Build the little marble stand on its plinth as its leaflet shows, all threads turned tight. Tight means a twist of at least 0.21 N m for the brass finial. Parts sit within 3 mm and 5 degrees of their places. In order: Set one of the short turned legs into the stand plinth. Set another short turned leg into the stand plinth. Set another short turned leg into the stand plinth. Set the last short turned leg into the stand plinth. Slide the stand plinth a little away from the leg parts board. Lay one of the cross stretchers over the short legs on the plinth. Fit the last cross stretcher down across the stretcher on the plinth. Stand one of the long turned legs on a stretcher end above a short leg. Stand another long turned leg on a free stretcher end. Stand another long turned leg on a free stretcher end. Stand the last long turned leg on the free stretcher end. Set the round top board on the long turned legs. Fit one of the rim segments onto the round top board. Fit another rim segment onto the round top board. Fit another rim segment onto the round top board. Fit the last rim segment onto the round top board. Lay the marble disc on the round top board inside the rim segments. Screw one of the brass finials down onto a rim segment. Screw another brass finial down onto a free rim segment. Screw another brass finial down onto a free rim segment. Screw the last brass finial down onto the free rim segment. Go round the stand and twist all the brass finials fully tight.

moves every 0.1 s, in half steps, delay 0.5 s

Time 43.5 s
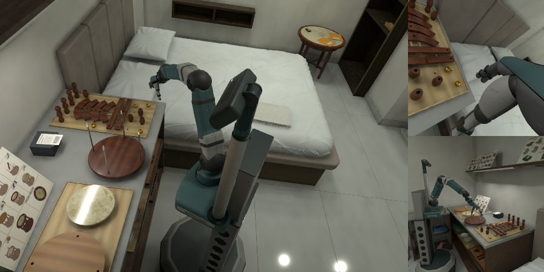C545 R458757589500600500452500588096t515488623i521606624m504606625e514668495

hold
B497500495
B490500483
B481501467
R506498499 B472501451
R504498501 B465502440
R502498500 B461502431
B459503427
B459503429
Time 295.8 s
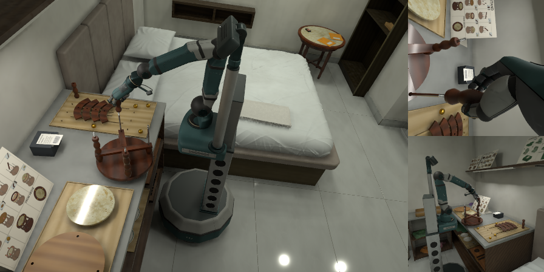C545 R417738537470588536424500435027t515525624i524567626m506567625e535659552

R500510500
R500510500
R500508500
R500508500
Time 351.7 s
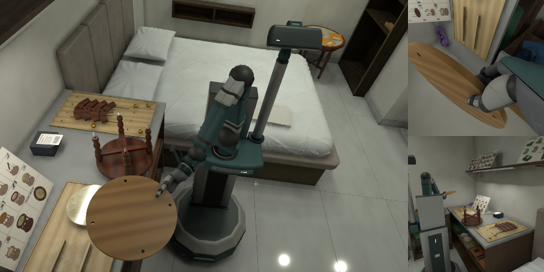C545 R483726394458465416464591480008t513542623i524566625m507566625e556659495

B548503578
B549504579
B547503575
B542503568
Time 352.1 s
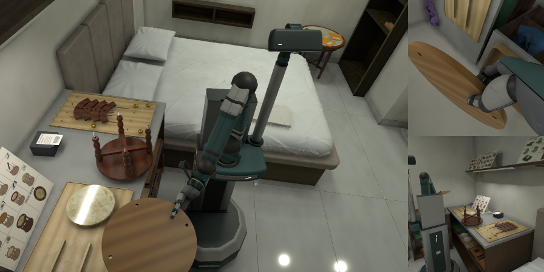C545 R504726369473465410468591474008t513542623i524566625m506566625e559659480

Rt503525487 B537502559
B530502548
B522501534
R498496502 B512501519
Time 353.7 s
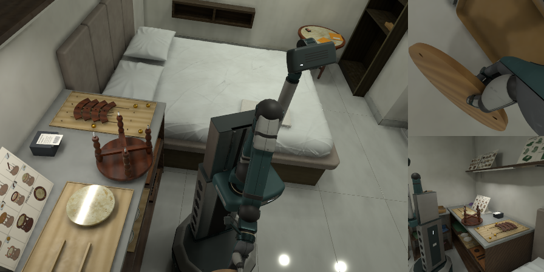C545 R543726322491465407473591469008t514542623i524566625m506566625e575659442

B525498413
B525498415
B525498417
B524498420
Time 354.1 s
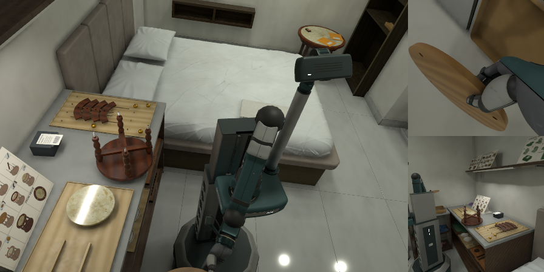C545 R519726321473465410467591474008t514542623i524566625m506566625e574659432

B523498424
B521499431
B519499439
B516499447
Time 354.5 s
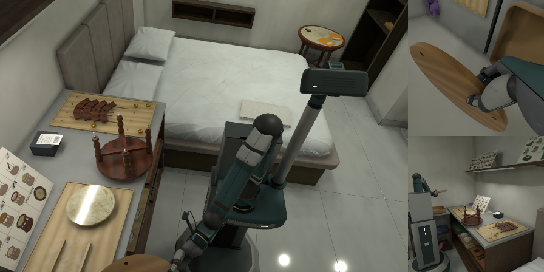C545 R490726327452465420462591483009t515542623i524566625m506565625e570659422

B513499455
R502498500 B510499466
B507500477
Rt504525487m499485494 B504500488
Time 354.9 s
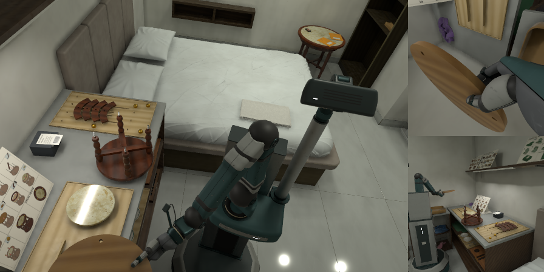C545 R467726337437465431460591491009t515542623i524566625m506565625e565659414

R502496500
hold
hold
hold
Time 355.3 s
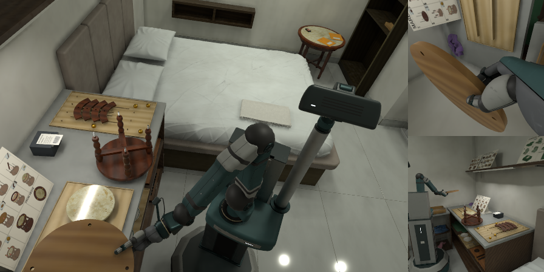C545 R457726345430465438459591495009t515542623i524566625m506565625e562659411

hold
hold
R497498508498502502500
R491498519498506502500
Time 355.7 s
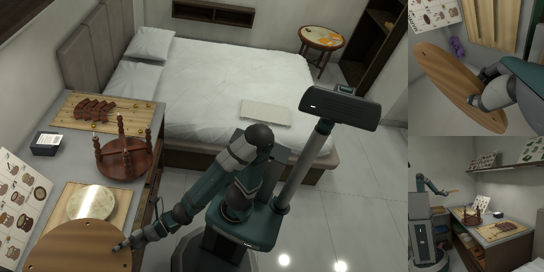C545 R456726345429465438459591495009t515542623i524566625m505565625e561659411

R483498539498510502500
R476500558496516503500
R466500577496520503500
R458500592498524502500
R453500601498526502500
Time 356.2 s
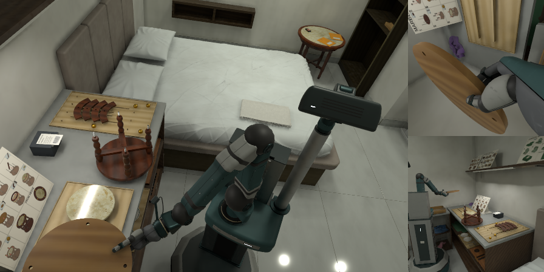C545 R456726346429465439459591495009t515542623i524566625m505565625e562659411

R453500603496528503500
R456500605496528501500
R458500607496528501500
R462502610496528503500
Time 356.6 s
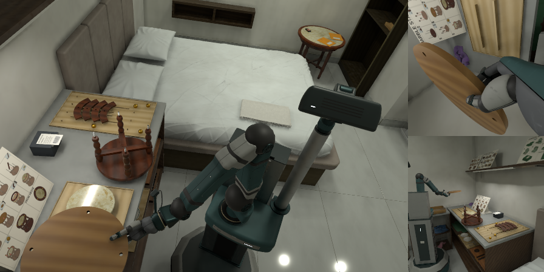C545 R450727359422465448459591499009t515542623i524567625m505565625e562659411

R467502611496528503500
R473502611498526502500
R477502612498526502500
R481504614498526502500
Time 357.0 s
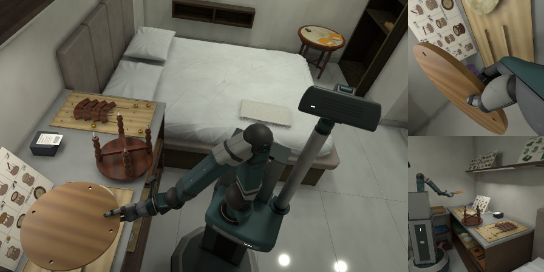C545 R439727383413465466461592507009t515542623i524567625m505565625e560659411

R485504615496526503500
R494504616496526503500
R500504617498526502500
R506504616498526502500
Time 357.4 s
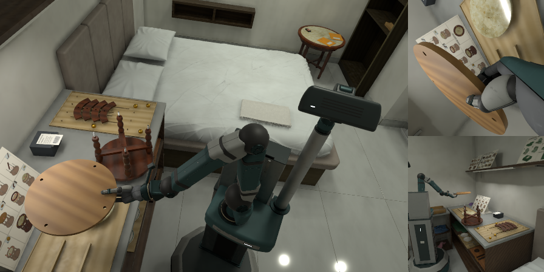C545 R434728402408465480463592512009t515542623i524567625m505565625e556659411

R512504615499526504500
R520506614499526504500
R525506612498526502500
R529506611498526502500
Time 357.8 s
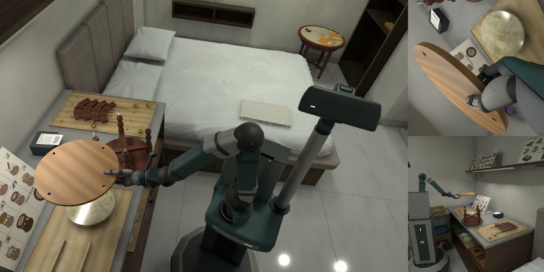C545 R431730425406466498466593517009t515542623i524567625m505565625e553659413

R531506611499526504500
R531508611499526504500
R531508611498524502500
R531508611498524502500
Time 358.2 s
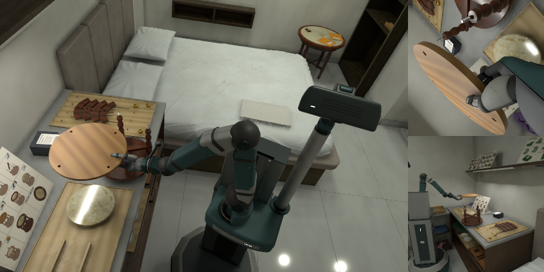C545 R434731448407466515469593522009t515542623i524567625m505565625e550660415

R530512605499522504500
R525528581501518504500
R517544554500512502500
R510542527t502525488
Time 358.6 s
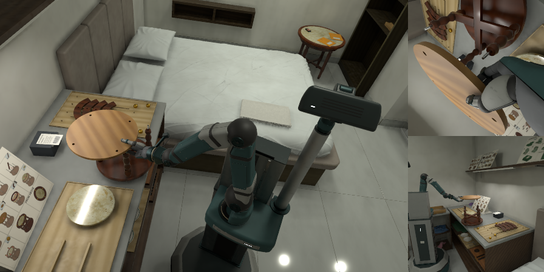C545 R440733471411466531473593525009t515542623i524567625m505565625e548660419

R503528510
R502512502503500504500
R502504502
R502498502505500503500
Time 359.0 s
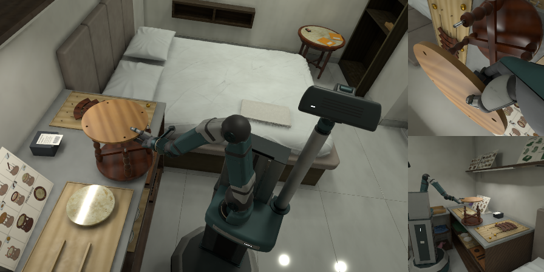C545 R445738489416467543477593528009t515542623i524567625m505565625e541662425

hold
hold
R499498504504500497500
R497498508505500495500
